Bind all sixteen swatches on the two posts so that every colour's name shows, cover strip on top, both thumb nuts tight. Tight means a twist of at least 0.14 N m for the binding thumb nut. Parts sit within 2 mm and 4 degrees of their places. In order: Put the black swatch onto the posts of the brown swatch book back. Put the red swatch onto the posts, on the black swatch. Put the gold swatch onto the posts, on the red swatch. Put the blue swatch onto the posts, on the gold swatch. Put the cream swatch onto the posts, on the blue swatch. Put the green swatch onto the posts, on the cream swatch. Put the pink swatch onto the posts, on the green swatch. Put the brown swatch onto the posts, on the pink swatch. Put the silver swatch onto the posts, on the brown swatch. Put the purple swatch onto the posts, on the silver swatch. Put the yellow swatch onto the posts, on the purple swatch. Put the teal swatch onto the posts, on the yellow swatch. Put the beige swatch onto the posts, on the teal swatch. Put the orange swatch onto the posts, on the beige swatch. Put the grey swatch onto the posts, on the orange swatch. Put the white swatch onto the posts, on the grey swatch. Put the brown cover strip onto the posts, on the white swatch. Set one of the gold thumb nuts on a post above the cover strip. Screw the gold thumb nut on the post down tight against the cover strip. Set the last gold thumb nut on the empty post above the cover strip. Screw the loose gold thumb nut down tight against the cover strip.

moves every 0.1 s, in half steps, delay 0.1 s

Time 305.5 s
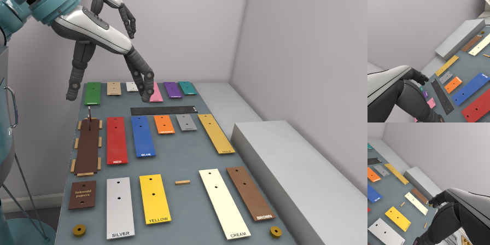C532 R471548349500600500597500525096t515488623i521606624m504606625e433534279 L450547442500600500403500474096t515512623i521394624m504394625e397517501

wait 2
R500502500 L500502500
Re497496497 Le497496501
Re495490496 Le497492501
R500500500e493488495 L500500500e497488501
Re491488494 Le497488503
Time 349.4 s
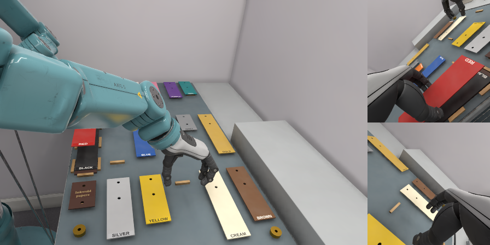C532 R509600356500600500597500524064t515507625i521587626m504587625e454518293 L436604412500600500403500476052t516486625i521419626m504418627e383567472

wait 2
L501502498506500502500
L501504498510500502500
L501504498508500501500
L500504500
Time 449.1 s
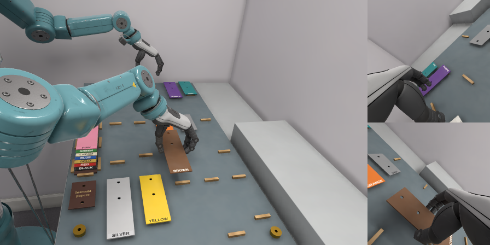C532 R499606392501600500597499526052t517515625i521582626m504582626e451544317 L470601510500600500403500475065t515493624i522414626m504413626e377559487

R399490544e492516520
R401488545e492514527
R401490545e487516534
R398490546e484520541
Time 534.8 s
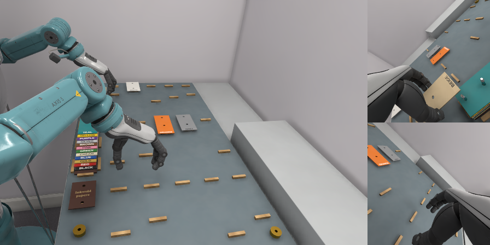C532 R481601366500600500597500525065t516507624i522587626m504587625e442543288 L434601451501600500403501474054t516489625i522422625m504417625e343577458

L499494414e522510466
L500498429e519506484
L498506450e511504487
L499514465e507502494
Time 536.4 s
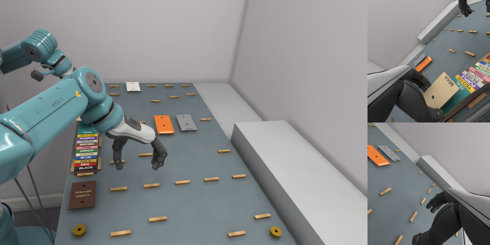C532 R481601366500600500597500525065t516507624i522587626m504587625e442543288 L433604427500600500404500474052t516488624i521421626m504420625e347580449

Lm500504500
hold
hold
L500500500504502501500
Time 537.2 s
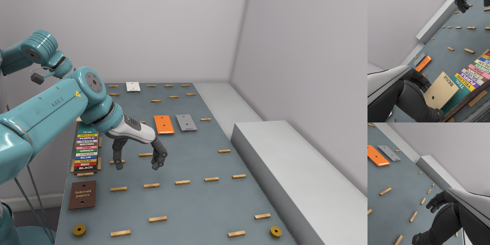C532 R481601366500600500597500525065t516507624i522587626m504587625e442543288 L434604427498600507403500475052t516489625i521422625m504422626e349580448

L503502499509502506500e520500510
L501504498
L500506500
L498506499
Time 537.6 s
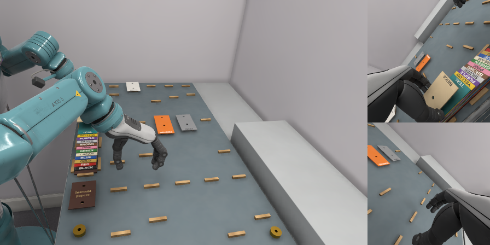C532 R481601366500600500597500524065t516507624i522587626m504587625e442543288 L434605427495599512403498476052t516489625i521423625m504422626e353580450

L500506500
hold
L500504500
L500504500
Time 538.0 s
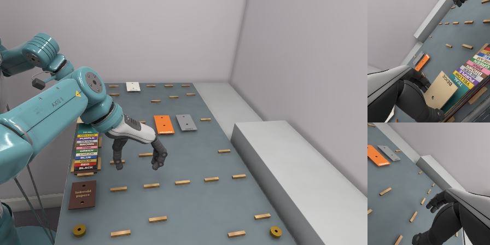C532 R481601366500600500597500525065t516507624i522587626m504587625e442543288 L434606427495599512403498476052t516489625i521423625m504422626e353580450

L500504500
hold
hold
hold
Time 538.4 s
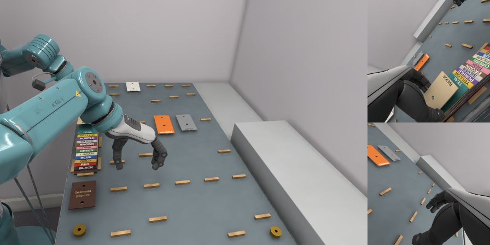C532 R481601366500600500597500525065t516507624i522587626m504587625e442543288 L434607427495599512403498476052t516489625i521423625m504422626e352580450

L499506502
L499510502
L500512500501500498500
L500510500
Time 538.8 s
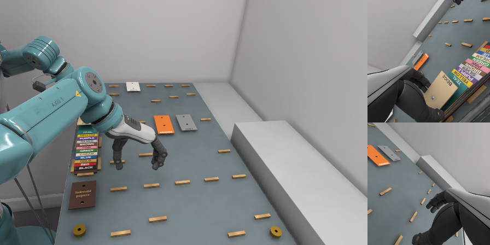C532 R481601366500600500597500525065t516507624i522587626m504587625e442543288 L434608427495599512403498476052t516489625i521423625m504422626e352580451

hold
L500502500
hold
hold
L500506500
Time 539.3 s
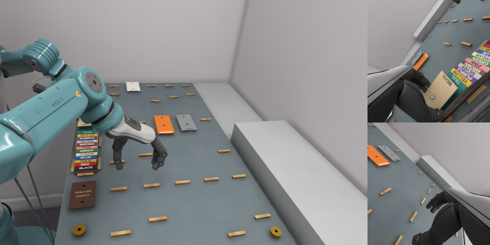C532 R481601366500600500597500525065t516507624i522587626m504587625e442543288 L434609427496599513403499476052t516489625i521423625m504422626e351580451

L500510500
L500510500
L500510500
hold
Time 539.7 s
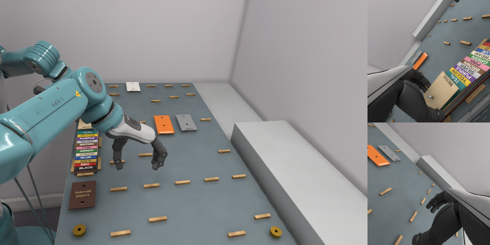C532 R481601366500600500597500525065t516507624i522587626m504587625e442543288 L434611427496599512403499476052t516489625i521423625m504422626e351580451

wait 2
Lt500496500i500501500m500501500
Lt500501500i500501500m500501500
Li500499500m500499500
Lt500502500i500498500m500498500
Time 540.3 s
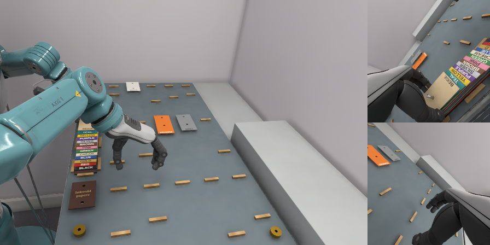C532 R481601366500600500597500525065t516507624i522587626m504587625e442543288 L434611427496599512403499476053t516490625i521422625m504422626e350580451

Lt500502500i500497500m500497500
Lt500503500i500497500m500497500
Lt500504500i500493500m500492500
L500498500t499501499m500494499
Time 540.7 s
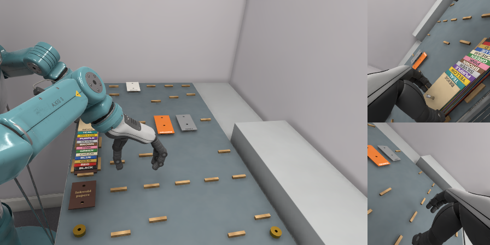C532 R481601366500600500597500525065t516507624i522587626m504587625e442543288 L434612427496599512403499476058t516493625i521419625m504419626e350580451

L500484500
L502468501t499499500
L510452502e528502500
L523444507497500501500
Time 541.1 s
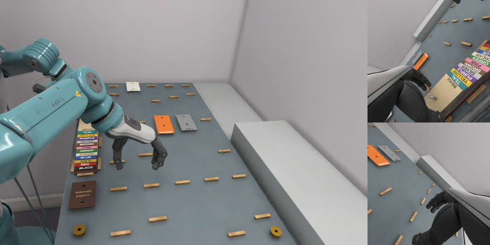C532 R481601366500600500597500525065t516507624i522587626m504587625e442543288 L434608427496599512403499476065t515494624i521414625m504413625e351580450

L552450514496500500500e568496512
L579464523494498498500e587488524
L594482528494498498500e584486520
L600494529494500498500e579480523
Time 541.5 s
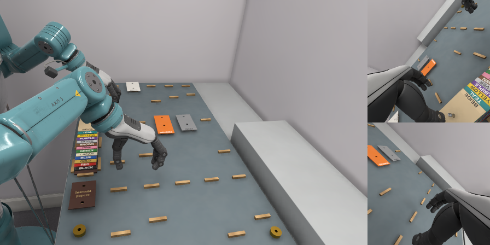C532 R481600366500600500597500524065t516507624i522587626m504587625e442543288 L444598430496599510403499476065t515494625i521413625m504413625e365579453

L603500528494500498500e578472526
L603500532493500495500e572472520
L602502531493500495500e570468519
L600508529493500495500e569462521
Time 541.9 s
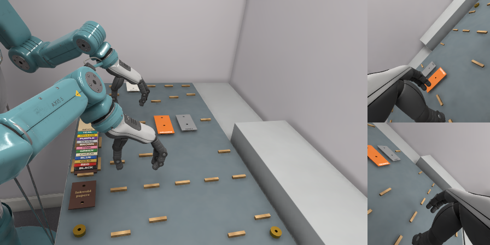C532 R481601366500600500597500524065t516507624i522587626m504587625e442543288 L466598436497600506403499475065t515493625i521413625m504413625e382574457

L594518528493500495500e561464513
L585532525495500496500e553464512
L562544518497500497500e536474506
L538550513497500497500
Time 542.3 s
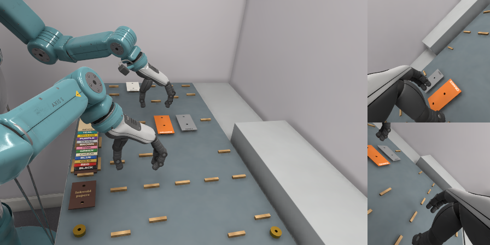C532 R481601366500600500597500524065t516507624i522587626m504587625e442543288 L486601441499600501403499475065t515493625i521413625m504413625e396566460

L517544505
L506534502
L502520501
hold
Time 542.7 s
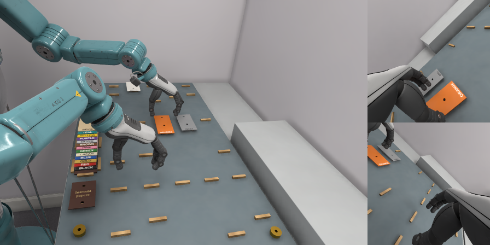C532 R481601366500600500597500525065t516507624i522587626m504587625e442543288 L492610443500600500403500475065t515493625i521413625m504413625e398564459

hold
hold
L499512497
L499526497500502500500
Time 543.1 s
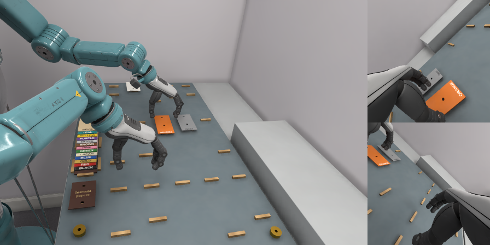C532 R481601366500600500597500525065t516507624i522587626m504587625e442543288 L492611443501600500403500475065t515493625i521413625m504413625e398565459

L499532497
L499532497500502500500
L500528500500502500500
L499522502
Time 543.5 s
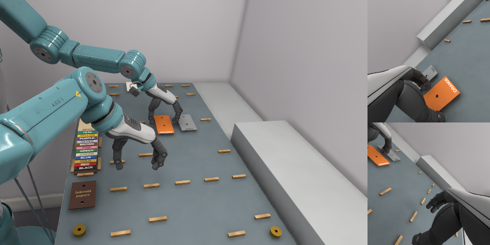C532 R481601366500600500597500525065t516507624i522587626m504587625e442543288 L492618442500600500403500477065t515493625i521413625m504413625e398565458

L500512500
hold
hold
Lt501491500i501505500m500504500
hold
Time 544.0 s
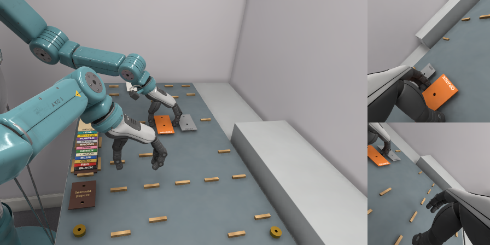C532 R481601366500600500597500525065t516507624i522587626m504587625e442543288 L492620442500600500403500477065t515493625i521413625m504413625e398566457

Li500505500
Li500504500
Lt501496500
Li500503500
Li499503500
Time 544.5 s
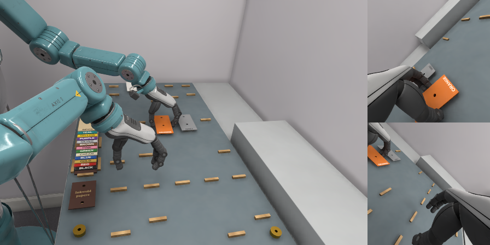C532 R481601366500600500597500525065t516507624i522587626m504587625e442543288 L492620442500600500403500477055t515488625i522419625m504417625e398566457

hold
hold
hold
L500486500
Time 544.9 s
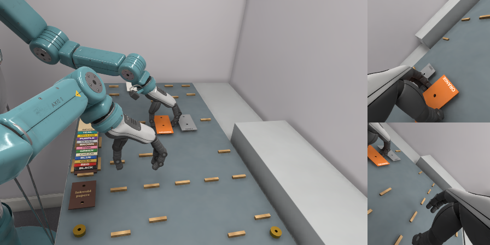C532 R481601366500600500597500525065t516507624i522587626m504587625e442543288 L492620442500600500403500477055t516488625i521420625m504417625e398566457

L498468499
L490448498i501503500
L474436494
L447442488i502503500
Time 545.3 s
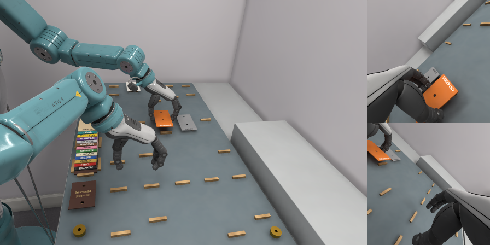C532 R481601366500600500597500525065t516507624i522587626m504587625e442543288 L490612442500600500403500477054t516488625i521420625m504417625e397566459

L419456481499498502500i501503500
L402472476i500503500e435526524
L394484474i498504500e429524522
L393492473499498502500e425524516
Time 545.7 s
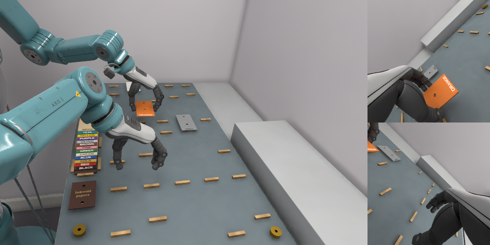C532 R481601366500600500597500525065t516507624i522587626m504587625e442543288 L473603438501600500403501476054t516488625i523420626m504417625e387570463

L391494472e425520509
L393492473502498501500e426516508
L396492474e429512505
L408494477499498502500e438508504
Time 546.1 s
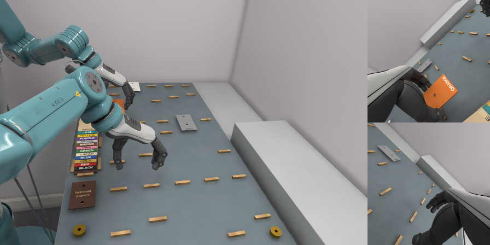C532 R481601366500600500597500525065t516507624i522587626m504587625e442543288 L450601432501600500403501475054t516488625i521420626m504417625e370574466

L424496481
L442504484
L459512490
L477518493
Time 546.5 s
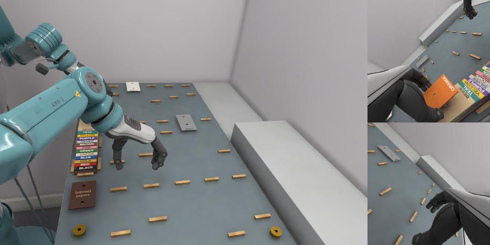C532 R481601366500600500597500525065t516507624i522587626m504587625e442543288 L435601428501600500403501474054t516488625i521420626m504417625e358575467

L490522498
L496516499
hold
L500500500
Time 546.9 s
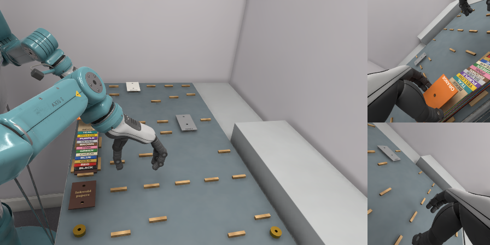C532 R481601366500600500597500524065t516507624i522587626m504587625e442543288 L433604428500600500403500474054t516488625i521420626m504417625e354575467

hold
Lt501494500i500504500m500503501
Lt501492500i500506500
Lt501491499m500504500
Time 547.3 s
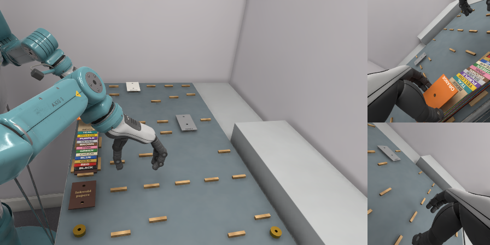C532 R481601366500600500597500525065t516507624i522587626m504587625e442543288 L433604428500600500403500474053t516487625i521420626m504418626e354575467

Lt501490499m501505499
Lt500490499
Li500505499
hold
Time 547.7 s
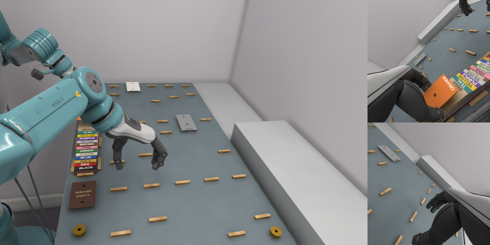C532 R481601366500600500597500525065t516507624i522587626m504587625e442543288 L433604428500600500403500474052t516486625i521420626m504419625e354575467

hold
hold
hold
L500500500506500500500
